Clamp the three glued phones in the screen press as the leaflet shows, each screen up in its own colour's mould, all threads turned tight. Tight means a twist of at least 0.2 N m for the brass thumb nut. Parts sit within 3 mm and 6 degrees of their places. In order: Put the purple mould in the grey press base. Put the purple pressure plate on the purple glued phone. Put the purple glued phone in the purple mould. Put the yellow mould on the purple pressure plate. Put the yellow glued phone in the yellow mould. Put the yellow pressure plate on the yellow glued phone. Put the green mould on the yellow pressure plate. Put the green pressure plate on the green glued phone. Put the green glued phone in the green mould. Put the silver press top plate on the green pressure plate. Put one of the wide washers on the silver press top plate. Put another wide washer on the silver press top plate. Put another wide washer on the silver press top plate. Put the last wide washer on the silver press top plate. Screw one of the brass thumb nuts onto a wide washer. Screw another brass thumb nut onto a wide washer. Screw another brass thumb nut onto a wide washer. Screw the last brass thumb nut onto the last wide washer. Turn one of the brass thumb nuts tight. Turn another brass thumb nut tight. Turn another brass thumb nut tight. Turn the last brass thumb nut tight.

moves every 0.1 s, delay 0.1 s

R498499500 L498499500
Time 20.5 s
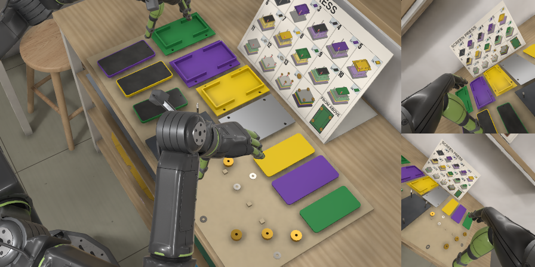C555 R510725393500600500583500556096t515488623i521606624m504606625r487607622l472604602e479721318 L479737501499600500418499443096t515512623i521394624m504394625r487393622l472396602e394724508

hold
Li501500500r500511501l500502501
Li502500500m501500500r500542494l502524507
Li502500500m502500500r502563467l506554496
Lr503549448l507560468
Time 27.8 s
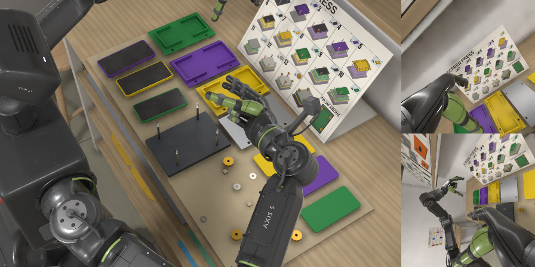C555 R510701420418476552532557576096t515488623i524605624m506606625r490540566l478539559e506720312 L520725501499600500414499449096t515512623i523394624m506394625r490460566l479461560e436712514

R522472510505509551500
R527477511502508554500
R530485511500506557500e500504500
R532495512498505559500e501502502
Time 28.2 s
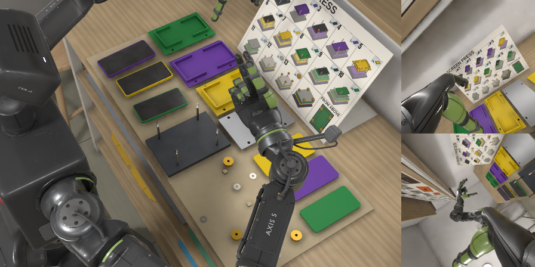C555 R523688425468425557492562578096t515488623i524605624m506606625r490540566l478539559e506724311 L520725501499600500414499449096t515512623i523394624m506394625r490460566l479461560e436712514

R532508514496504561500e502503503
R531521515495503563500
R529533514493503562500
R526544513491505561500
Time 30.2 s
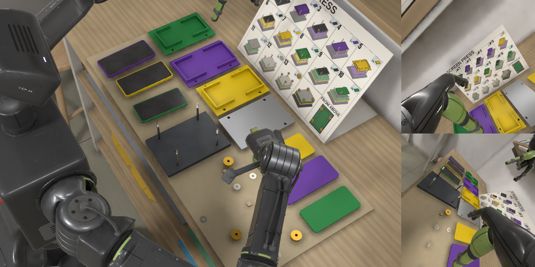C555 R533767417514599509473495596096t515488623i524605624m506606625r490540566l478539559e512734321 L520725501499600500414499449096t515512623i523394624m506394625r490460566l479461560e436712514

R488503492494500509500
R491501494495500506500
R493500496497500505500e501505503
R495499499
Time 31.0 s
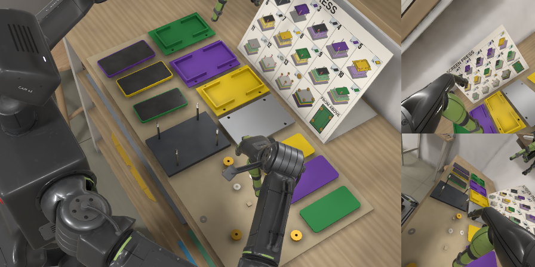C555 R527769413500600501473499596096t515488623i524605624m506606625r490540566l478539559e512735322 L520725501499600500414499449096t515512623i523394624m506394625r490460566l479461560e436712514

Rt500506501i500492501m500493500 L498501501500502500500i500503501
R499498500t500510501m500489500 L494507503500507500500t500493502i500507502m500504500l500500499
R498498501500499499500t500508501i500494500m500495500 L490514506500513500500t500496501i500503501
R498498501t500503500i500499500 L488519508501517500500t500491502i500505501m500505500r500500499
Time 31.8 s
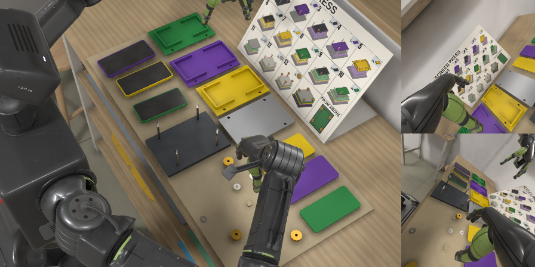C555 R527769413500600500472500596081t515500625i524595626m507597625r490540566l478539559e513735322 L514736506499600502402499482095t515508624i523398625m506398625r490460566l479461560e427721522

Ri500501500 L488520508501519500500
L488520509500518500500
L488521509500518500500
L488520508501519500500
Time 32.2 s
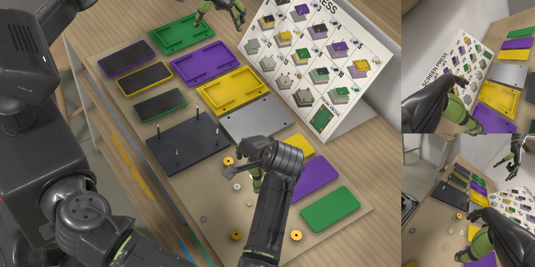C555 R527769413500600500472500596082t515499625i524595626m506596625r490540566l478539559e513735322 L509746510500600503401499510096t515509624i523398625m506398625r490460566l478461560e420729526

L488520508501519500500
L488520508501518500500
L488520508501518500500
L488520508500519499500
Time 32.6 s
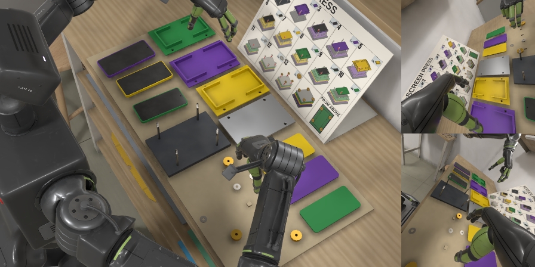C555 R527769413500600500472500596082t515499625i524595626m506596625r490540566l478539559e513735322 L504755513501600505408499538096t515509624i523398625m506398625r490460566l478461560e415735528

L488521508500519499500
L488521509501518500500e494507501
L488520508501519500500
L488519508500519499500
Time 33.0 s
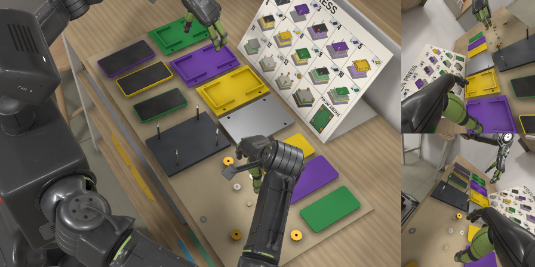C555 R527769413500600500472500596082t515499625i524595626m506596625r490540566l478539559e513735322 L499765517503600505422499563096t515509624i523398625m506398625r490460566l478461560e411740529

L488521508500518499500
L488523508501518500500
L490524507501517500500
L493524504501512500500
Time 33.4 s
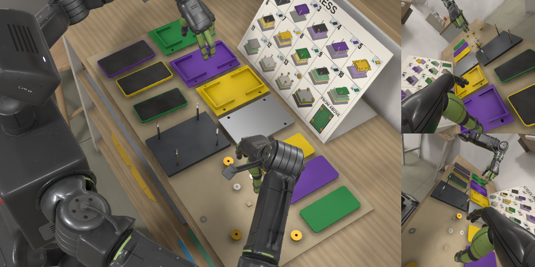C555 R527769413500600500472500596082t515499625i524595626m506596625r490540566l478539559e513736322 L495773520505600504440500580096t515509624i523398625m506398625r490460566l478461560e410744528

L496520502500506500500
L498510500
L499502500
hold
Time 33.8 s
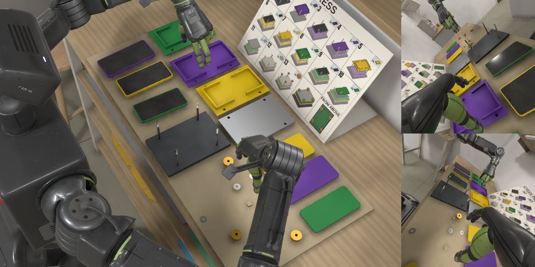C555 R527769413500600500472500596082t515499625i524595626m506596625r490540566l478539559e513736322 L493782521505600503450500586096t515509624i523398625m506398625r490460566l478461560e411747527

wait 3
L499499499
R499498500 L499498499
R498498499
hold
hold
R499499500 L499500499
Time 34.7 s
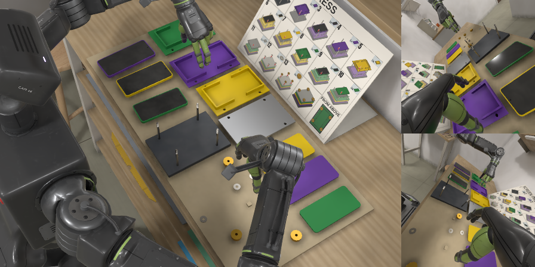C555 R527768413500600500472500596082t515499625i524595626m506596625r490540566l478539559e512735322 L493782521505600503450500586096t515509624i523398625m506398625r490460566l478461560e411747527

L499507498
L499515498
L500520498501500499500
L500522497
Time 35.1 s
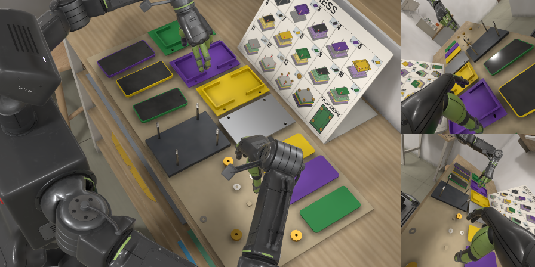C555 R527768413500600500472500596082t515499625i524595626m506596625r490540566l478539559e512735322 L493786521505600504450500586096t515509624i523398625m506398625r490460566l478461560e410749527

L499518498
L499513499
L499506500
hold
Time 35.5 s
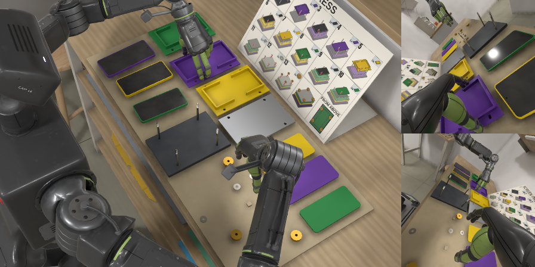C555 R527768413500600500472500596082t515499625i524595626m506596625r490540566l478539559e513735322 L493794520506600504450499586096t515509624i523398625m506398625r490460566l478461560e409752526

L500499500500499500500
hold
hold
Lt500494500i500506500m500506500
Lt500487500i500512500m500512500
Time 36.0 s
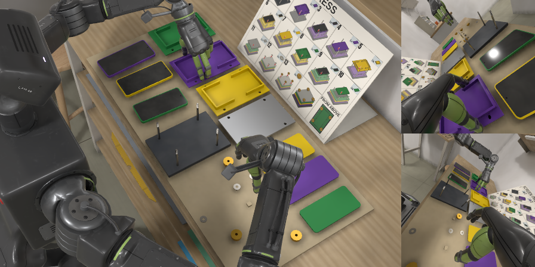C555 R527768413500600500472500596082t515499625i524595626m506596625r490540566l478539559e513735322 L494794520506600504449500586096t515509624i523398625m506398625r490460566l478461560e409753526

Lt500488500i501511500m500512500
Lt500495500i501499500m500501500
Lt500484502i500505501m500506500r500499498l500499498
Lt501468500i499514502m500515499r500500497l501500497
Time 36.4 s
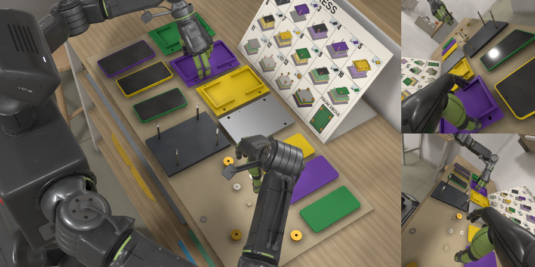C555 R527768413500600500472500596082t515499625i524595626m506596625r490540566l478539559e513735322 L494794520506600504449500586082t515502624i524405625m506405625r490460566l478461560e409753526

L499498499t502456496i498522501m500522498r500500497l501500497
L499490499r500500497l501499497e500493502
L499480499t502457494i499523500m500523497r500500497l501499497
L499465500r500500497
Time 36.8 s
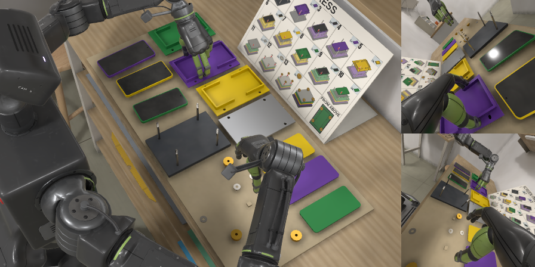C555 R527768413500600500472500596082t515499625i524595626m506596625r490540566l478539559e513735322 L493793520506600504449500586079t515499625i523405626m506405625r490460563l479461556e409751526

L498455497r500500497l500500498
L497452489
L496457480r500499497l500500498
L494471467
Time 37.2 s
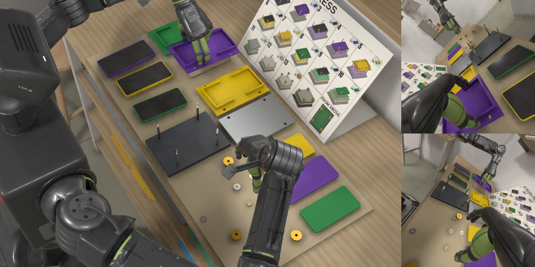C555 R527768413500600500472500596082t515499625i524595626m506596625r490540566l478539559e512735322 L493776518506600504449499586079t515499625i524405626m507405625r490460559l479460554e410745528

L492486456e494498502
L491495451t503458495m499523497r500499499l500499499
L491498450
L491500449
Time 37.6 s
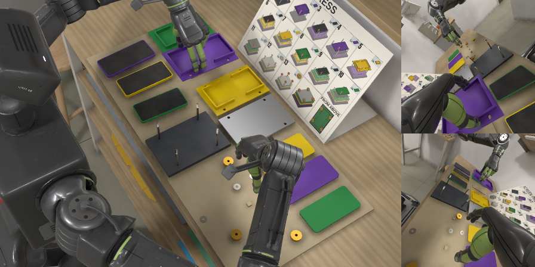C555 R527768413500600500472500596082t515499625i524595626m506596625r490540566l478539559e512735322 L490768501506600505449499586079t515499625i524405626m507405626r490459557l479460552e408743529

L491499450r499499499l500499499
L491498450500500499500
L491499451
L491499450
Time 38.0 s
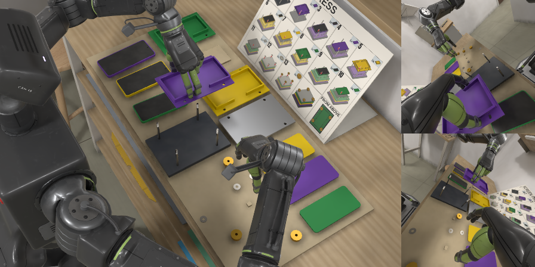C555 R527768413500600500472500596082t515499625i524595626m506596625r490540566l478539559e512735322 L487768479506600505449499586079t516499625i524405626m506405626r490458556l478458551e410746528

L491499451500500500500
L491498452e521500492
L492499457e521499491
L494505471e514503493
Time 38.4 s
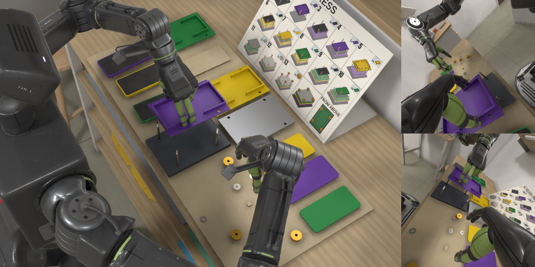C555 R527768413500600500472500596082t515499625i524595626m506596625r490540566l478539559e513735322 L483769457506600505449499586079t516499625i524405626m506405626r490458556l478458551e419746524

L496509485
L497507494
hold
hold
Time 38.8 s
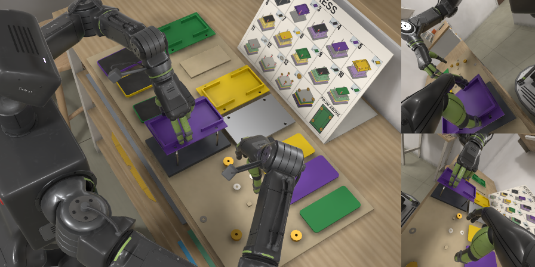C555 R527768413500600500472500596082t515499625i524595626m506596625r490540566l478539559e513736322 L481772448506600505449499586079t516499625i524405626m506405626r490458556l478458551e423748522

L499498501
hold
Lt501457494r500499500
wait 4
L499499501
hold
hold
hold
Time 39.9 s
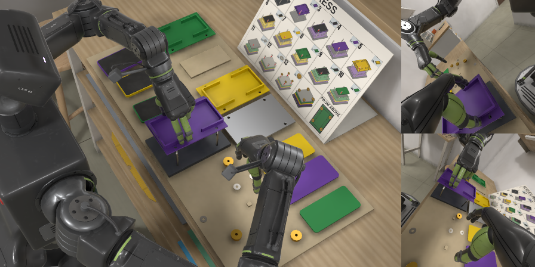C555 R527768413500600500472500596082t515499625i524595626m506596625r490540566l478539559e513736322 L482772448506600504449499586079t516499625i524405626m506405626r490457556l478458551e423748522

L499499501501500498500
L500501501501500497500
L500501501501500497500
L499500500
L498500500
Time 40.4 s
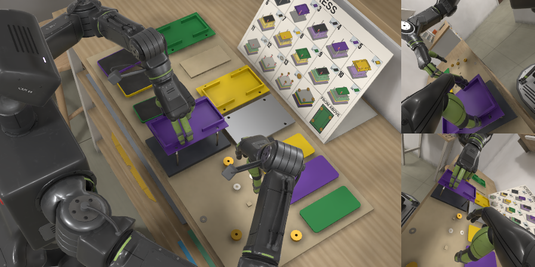C555 R527768413500600500472500596082t515499625i524595626m506596625r490540566l478539559e513736322 L482773449509599506449500586079t516499625i524405626m506405626r490457556l478458551e422749522

L498500500
L499500500
L499501500
L499502500
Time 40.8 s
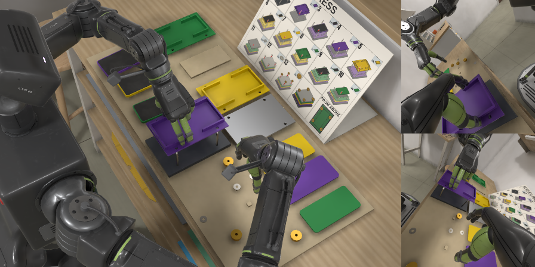C555 R527768413500600500472500596082t515499625i524595626m506596625r490540566l478539559e513736322 L482774449509599506449500586079t516499625i524405626m506405626r490457556l478458551e422749522

L499502500
hold
hold
hold
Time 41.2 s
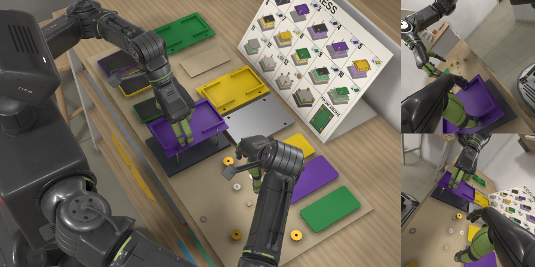C555 R527768413500600500472500596082t515499625i524595626m506596625r490540566l478539559e513736322 L482775448509599506449500586079t516499625i524405626m506405626r490457556l478458551e421750522

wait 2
L498502501
L498504501
L499505500
L499505500
L499506500
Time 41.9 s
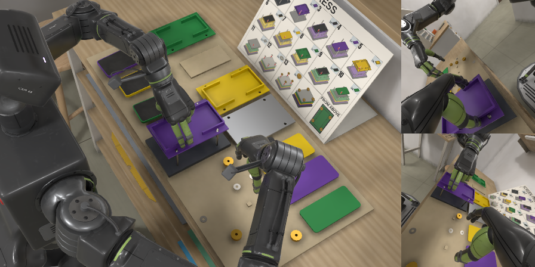C555 R527768413500600500472500596082t515499625i524595626m506596625r490540566l478539559e513736322 L482777449509599506449500586079t516499625i524405626m506405626r490457556l478458551e421751522

L498507500
hold
L499506501
hold
